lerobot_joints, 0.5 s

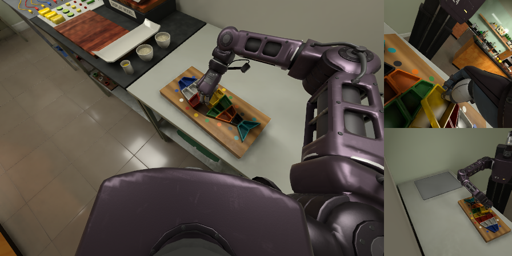R joints 88 27 -98 87 127 -81 -92, 422 -23 84, -1 0 -100, -83 55 1, 0, tips 12 35 105, 20 46 105, 5 45 105, -8 35 47, -18 35 43. Torso joints 663. Base. Camera 111 5 501, 41 4 -91, 11 -99 0
{"j1.pos": 88.3, "j2.pos": 26.8, "j3.pos": -97.9, "j4.pos": 87.3, "j5.pos": 126.7, "j6.pos": -80.9, "j7.pos": -91.7, "grip.pos": 0, "thumb_x.pos": 12.4, "thumb_y.pos": 34.8, "thumb_z.pos": 104.9, "index_x.pos": 20.1, "index_y.pos": 46.0, "index_z.pos": 105.1, "middle_x.pos": 5.0, "middle_y.pos": 45.3, "middle_z.pos": 105.2, "ring_x.pos": -8.1, "ring_y.pos": 35.4, "ring_z.pos": 47.3, "little_x.pos": -18.1, "little_y.pos": 34.8, "little_z.pos": 42.8, "t1.pos": 662.8, "forward.pos": 0.0, "left.pos": 0.0, "turn_left.pos": 0.0}

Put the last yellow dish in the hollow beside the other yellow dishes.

{"j1.pos": 86.7, "j2.pos": 22.6, "j3.pos": -98.0, "j4.pos": 88.8, "j5.pos": 124.8, "j6.pos": -80.8, "j7.pos": -92.8, "grip.pos": 0, "thumb_x.pos": 14.5, "thumb_y.pos": 50.9, "thumb_z.pos": 98.1, "index_x.pos": 18.0, "index_y.pos": 39.3, "index_z.pos": 102.3, "middle_x.pos": 4.5, "middle_y.pos": 37.6, "middle_z.pos": 101.1, "ring_x.pos": -8.2, "ring_y.pos": 34.6, "ring_z.pos": 47.9, "little_x.pos": -17.8, "little_y.pos": 34.9, "little_z.pos": 42.8, "t1.pos": 662.8, "forward.pos": 0.0, "left.pos": 0.0, "turn_left.pos": 0.0}
